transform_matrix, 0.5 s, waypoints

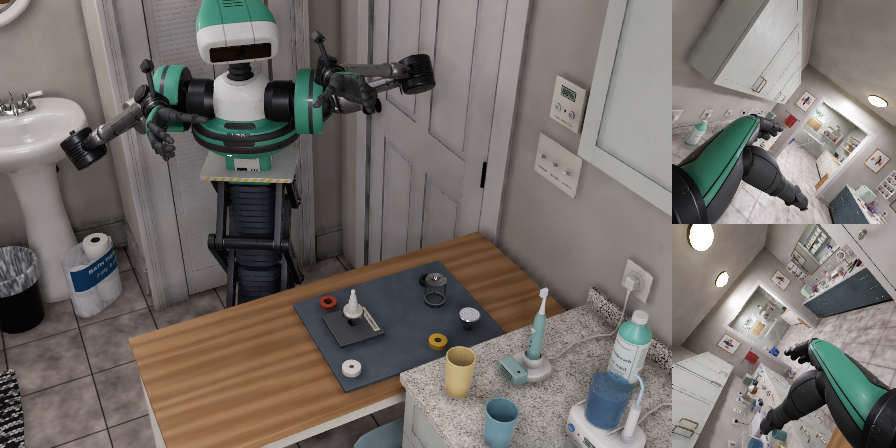R 526 -21 625, 43 90 0, 90 -43 -3, 96, tips 15 -12 123, 21 106 124, 4 106 125, -13 107 122, -28 104 102. L 450 319 670, 97 -21 -10, -23 -94 -25, 96, tips 15 12 123, 21 -106 124, 4 -106 125, -13 -107 122, -28 -104 102. Base. Camera 1957 417 1390, -82 -6 -57, -7 100 -1
right matrix: 0.029 0.903 0.429 0.526 -0.015 -0.428 0.903 -0.021 0.999 -0.033 0.001 0.625; gripper: 0.096; thumb: 0.015 -0.012 0.123; index: 0.021 0.106 0.124; middle: 0.004 0.106 0.125; ring: -0.013 0.107 0.122; little: -0.028 0.104 0.102
left matrix: 0.046 -0.231 0.972 0.450 -0.263 -0.941 -0.211 0.319 0.964 -0.246 -0.104 0.670; gripper: 0.096; thumb: 0.015 0.012 0.123; index: 0.021 -0.106 0.124; middle: 0.004 -0.106 0.125; ring: -0.013 -0.107 0.122; little: -0.028 -0.104 0.102
base: 0.000 0.000 0.000

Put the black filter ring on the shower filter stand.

right matrix: 0.030 0.903 0.429 0.526 -0.016 -0.428 0.903 -0.022 0.999 -0.034 0.002 0.625
left matrix: 0.046 -0.231 0.972 0.450 -0.264 -0.941 -0.211 0.318 0.963 -0.247 -0.104 0.670; gripper: 0.071; index: 0.016 -0.106 0.124; middle: 0.006 -0.044 0.079; ring: -0.010 -0.040 0.070; little: -0.022 -0.040 0.063
base: 0.000 0.000 -0.001
